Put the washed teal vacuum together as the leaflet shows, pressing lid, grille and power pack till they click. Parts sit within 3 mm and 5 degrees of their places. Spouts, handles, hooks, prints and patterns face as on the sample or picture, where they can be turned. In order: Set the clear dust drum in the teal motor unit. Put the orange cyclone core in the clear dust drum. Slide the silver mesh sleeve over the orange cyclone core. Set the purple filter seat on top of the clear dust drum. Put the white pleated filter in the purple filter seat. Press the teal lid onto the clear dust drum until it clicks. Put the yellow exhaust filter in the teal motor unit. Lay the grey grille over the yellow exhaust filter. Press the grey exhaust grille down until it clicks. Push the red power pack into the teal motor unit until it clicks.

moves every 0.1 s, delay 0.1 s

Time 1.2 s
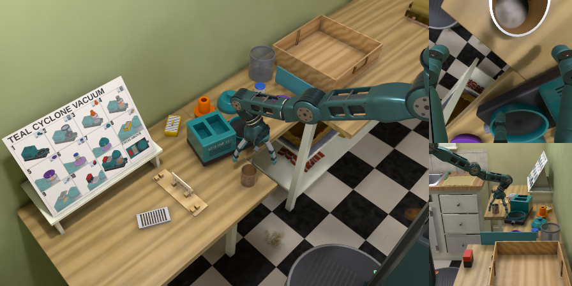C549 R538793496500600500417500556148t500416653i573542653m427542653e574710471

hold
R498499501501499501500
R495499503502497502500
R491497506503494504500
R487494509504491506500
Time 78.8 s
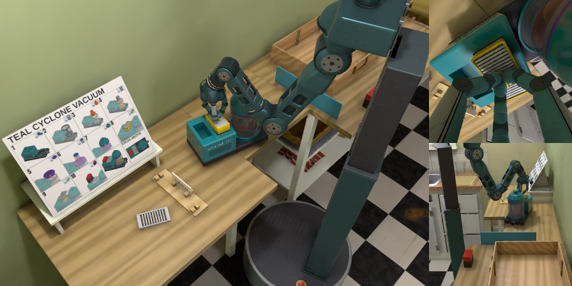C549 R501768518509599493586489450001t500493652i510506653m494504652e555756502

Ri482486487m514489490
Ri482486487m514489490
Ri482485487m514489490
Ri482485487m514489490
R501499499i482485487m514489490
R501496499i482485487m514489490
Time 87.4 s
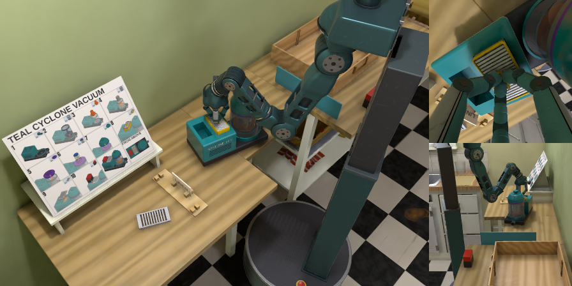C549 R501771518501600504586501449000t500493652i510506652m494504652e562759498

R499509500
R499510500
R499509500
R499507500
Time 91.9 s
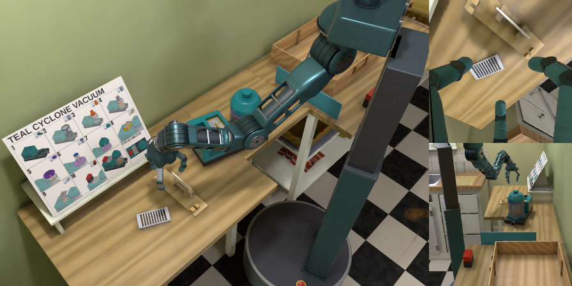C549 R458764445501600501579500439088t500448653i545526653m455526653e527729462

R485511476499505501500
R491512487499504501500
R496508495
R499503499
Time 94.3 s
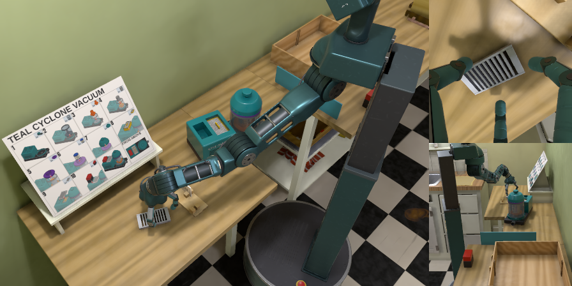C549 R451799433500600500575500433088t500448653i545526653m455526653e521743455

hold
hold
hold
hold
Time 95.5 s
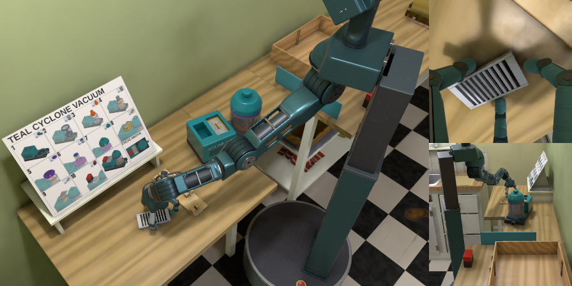C549 R451807434500600501573500432076t500453652i540523653m460523653e521746455

Rt500504500i496498500m504498500
Rt500505500i496498500m504498500
Rt500499500i496498500m500500501
Rt500504499i494497499m506497499
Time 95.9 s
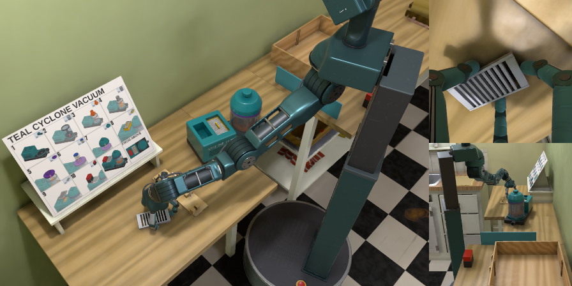C549 R451807434500600500573501432066t500458652i535520653m464521653e521746455

Rt500511497i487493496m514492496
Rt500517496i482489494m521488493
hold
R500497500e499496500
R500490500e499489500
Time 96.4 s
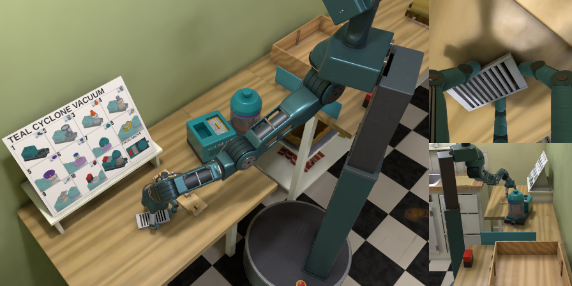C549 R451807434500600501573500432061t500459652i532518652m466520652e521746455

R500482500e499482501
R500476501m519488493e500479501
R501472501e500479501
R501474500e500478501
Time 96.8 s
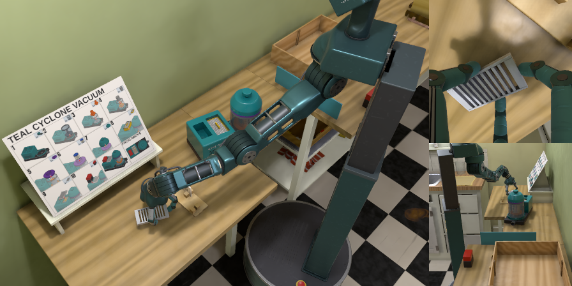C549 R451799434500600501573501432061t500459652i532518652m466520652e521740455

R500478500e499477500
R500479500m518488493e499478500
R500478500m518488493e499479500
R500479500m518488493e500479500
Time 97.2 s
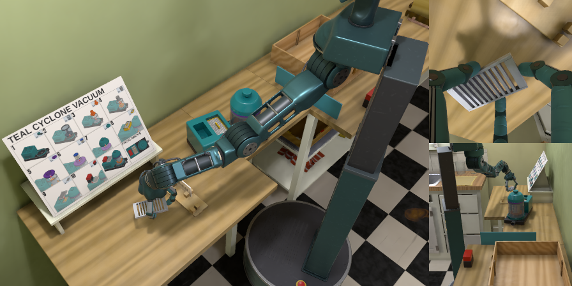C549 R451788434500600501573500432061t500459652i532518652m466519652e521730455

R500479500m518488493e500479500
R500480500m518487494e500479501
R500483500m518487494e500479500
R500489500m518487494e499481500
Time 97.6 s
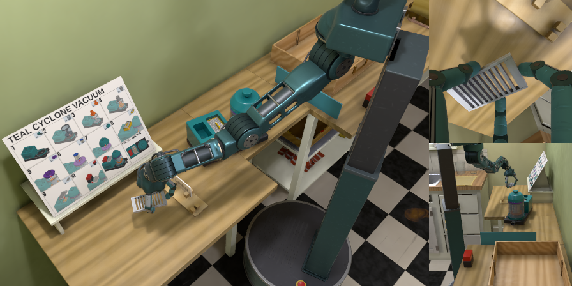C549 R451779434500600500573500432061t500459652i532518652m466519652e521721455

Rm518487493
Rm518487493
R501500501m518487493
Rm518487493
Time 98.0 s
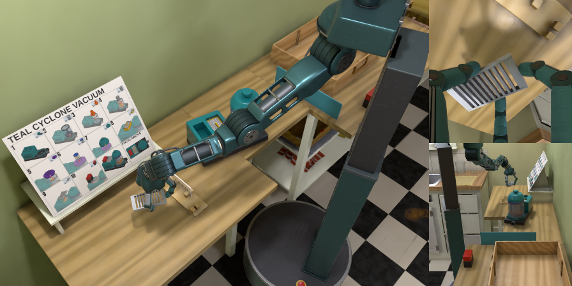C549 R451778434500600501573500432061t500459652i532518652m466519652e521716455

R500499500m518487493
R500498500m517486493
R501494502499502500500m517486493
R502491505499505500500m517486493
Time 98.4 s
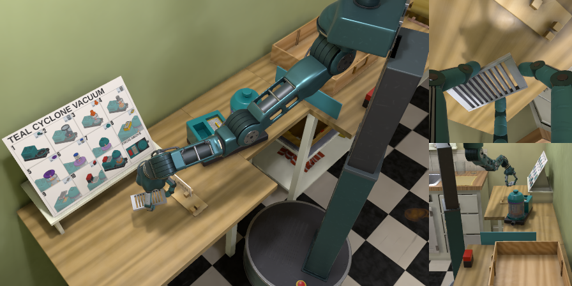C549 R451777434500600500573500432061t500459652i532518652m466519652e521717455

R504489512500509500500i484490495m517486494
R507490518500512499500i484490495m517486494
R509493524500515499500m517486493
R511495527500516500500m517486493
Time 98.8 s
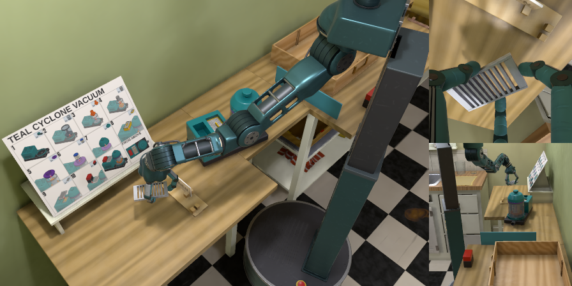C549 R453773439500600499562500422061t500459652i532518652m466519652e522720457

R511497525500515500500m517486493
R510499521501512500500m517486493
R507500515501509499500i484490494m517485493
R505500509500506499500i484490494m517485493
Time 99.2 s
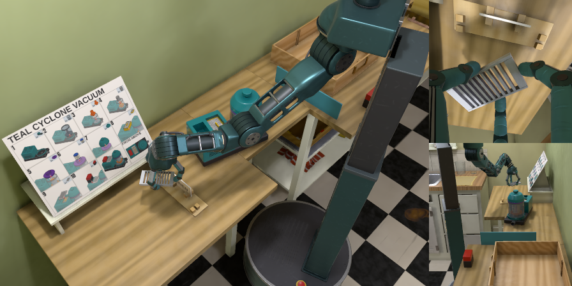C549 R458772450500600500545500411061t500459652i532518652m466519652e524726462

R503500504i485490494m517485493
Ri485490495m517485494
Ri485490495m516485494
R500499500i485490495m516485494
Ri485490495m516485494 B499500499
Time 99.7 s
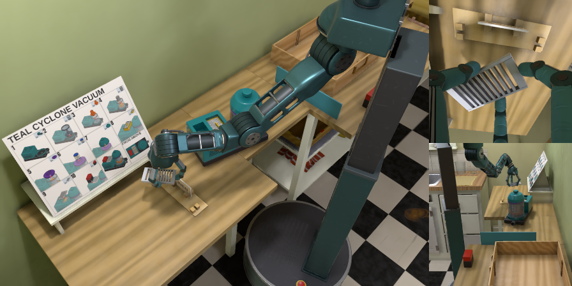C549 R459772451500600500541500409061t500459652i532518652m466519652e524727463

Rt500516496i485490495m516485494 B494500491
Ri485490495m516484493 B486500478
R501499500i485490495m516484493 B476501463
Ri485490495m516484493 B467502450
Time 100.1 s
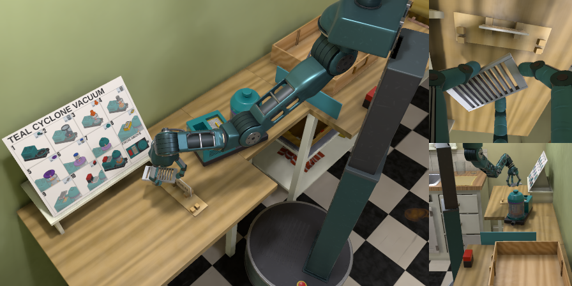C549 R460772454501600500539500408061t500459652i532518652m466519652e526727464

R503498501500501501500i485490495m516484493 B459502440
Ri485490495m516484493 B454503434
Ri485490495m516484493 B452503428
Ri486490495m516484493 B450503426
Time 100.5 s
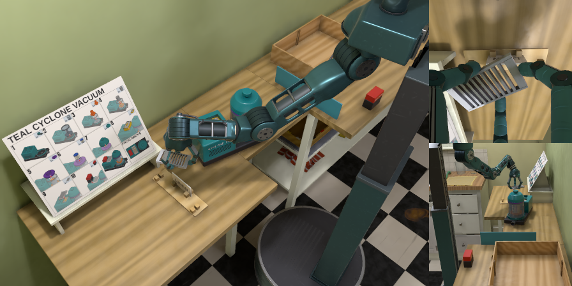C549 R472772471500600500522500402061t500459652i532518652m466519652e538727469

Ri486490495m516484493 B451503428
Ri486490495m516484493 B454503431
Ri486490495m516484493 B459503438
Ri486490495m516484493 B464502449
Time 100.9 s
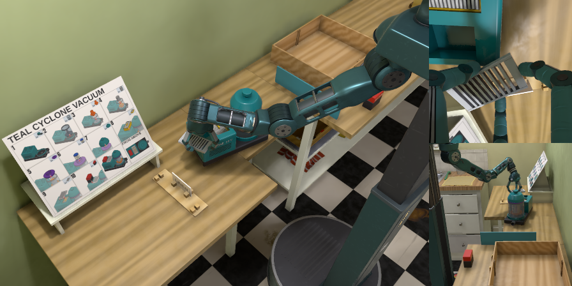C549 R490772489500600500500500400061t500459652i532518652m466519652e554727473

Ri486490495m516484493 B472502462
R498501500i486490495m516484493 B482501475
R498501500i486490495m516484493 B492501489
R498501500i486490496m516483494
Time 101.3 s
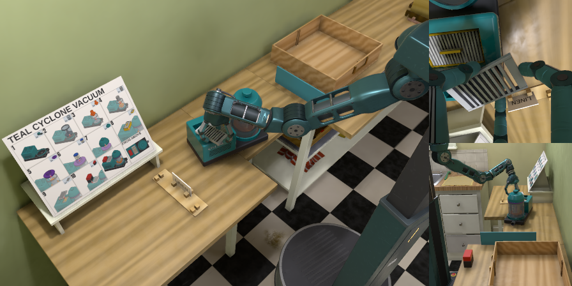C549 R502772497499600500487500401061t500459652i532518652m466519652e564728473

Ri486490496m516483494
Ri486490495m516483493
Ri486490495m516483493
Ri486490495m516483493
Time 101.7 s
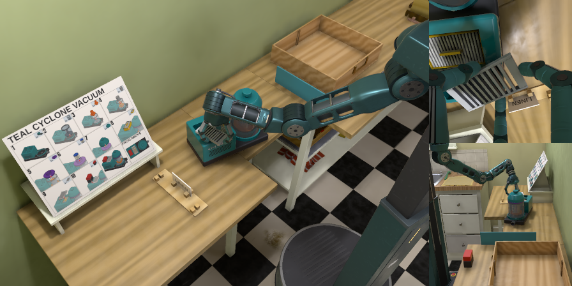C549 R502772497500600500487500401061t500459652i532518652m466519652e564728473

Rt500517496i486490495m516483493
Ri487490495m516483493
Ri487490495m516483493
Ri487491496m516483493
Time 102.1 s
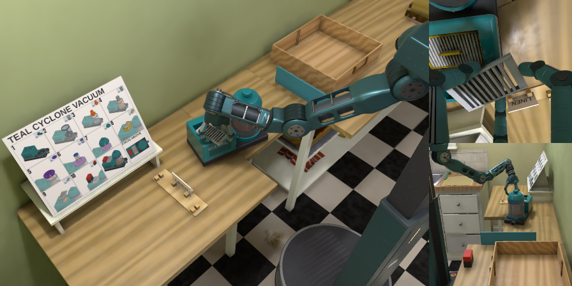C549 R502772497500600500487500401061t500460652i532518652m466520652e564727473

Ri487491496m516483493 B500500500
R501496501500502500500i487491496m516483493
R501492503500505500500i487491496m516483493
R501491510500508500500i487491496m516483493
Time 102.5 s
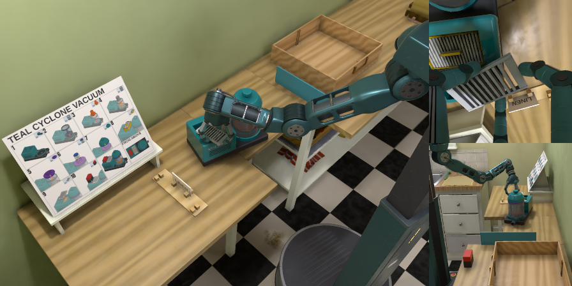C549 R502771497500600500486500401061t500460652i532518652m466520652e564727473

R502493516500511500500i487491496m516483493
R504495522500514500500i487491496m516483493
R505498525500516500500i487491496m516482493
R505502524500516500500i487491496m516482493
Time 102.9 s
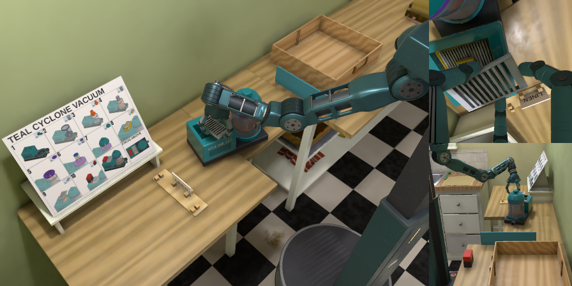C549 R503768503500600500470500404061t500460652i532519652m466520652e562724476

R505505520500514500500i487491496m516482493
R504507514500511499500i487491496m516482493
R502509507500508500500i487491496m516482493
R501506503500504500500i487491496m516482493
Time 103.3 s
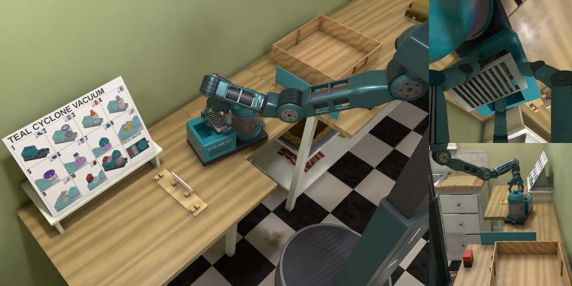C549 R505770512500600500451500413061t500460652i532519652m466520652e561719482

Ri487491496m516482493
Ri488491496m516482493
Ri488491496m516482493
Ri488491496m516482493
R500502499i488491496m516482493
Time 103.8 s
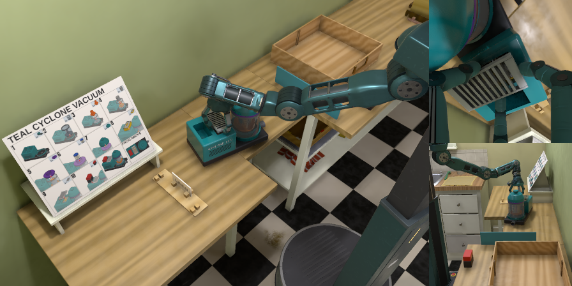C549 R505772513500600500448500415061t500460652i532519652m466520652e560718483

R500503497500499500500i488491496m516482493
R500503497i488491496m516482493
R500503499i488491496m516482493
Ri488491496m516482493
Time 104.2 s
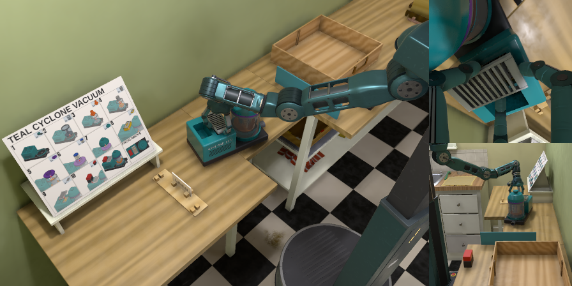C549 R505773512500600500449500414061t500460652i532519652m466520652e561719482

R501503501i488491496m516482493
Ri488491496m516482493
R500502500t499515496i488491496m516481493
R500502500i488491496m516481493
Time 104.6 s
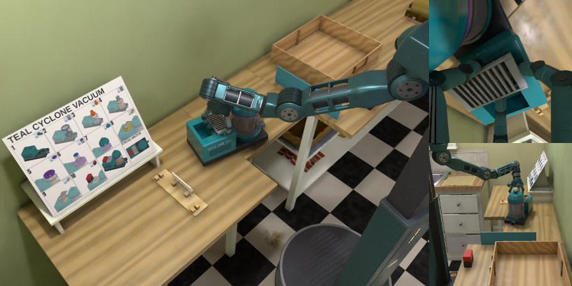C549 R505774512500600500449500414061t500460652i532519652m466520652e561719482

R500501500500500500500t499516496i488491496m516481493
Ri488491496m515482493
Ri489491496m515482493
Rt499514497i490493497m514485495
